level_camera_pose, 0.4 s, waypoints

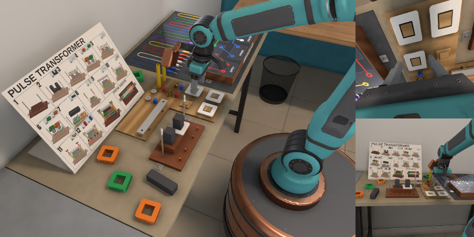R 73 687 870, -6 100 3, -42 0 -91, 69. Camera 726, 0 70 71, 100 0 0
R518672467494600503458500409069

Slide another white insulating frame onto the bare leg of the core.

R518677467494600503458500409069
